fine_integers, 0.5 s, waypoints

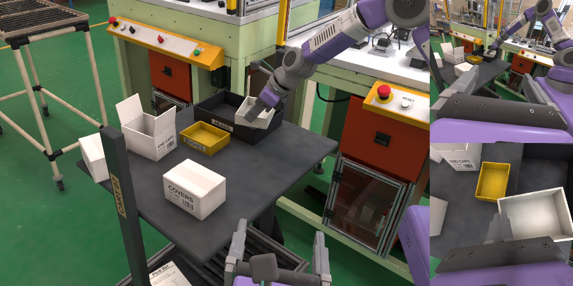R 519 -490 935, 55 -10 -83, -19 -98 0, 3. L 435 105 1087, -5 -100 -7, -100 5 -1, 94. Camera 465 452 1475, 14 -82 -56, -99 -17 -1
51914,-48995,93505,29404,-2822,9035,325,43532,10530,108741,12161,-12948,11497,9400

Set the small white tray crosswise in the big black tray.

54125,-55750,92738,27599,-7511,8540,0,43524,10561,108749,12154,-12947,11495,9400
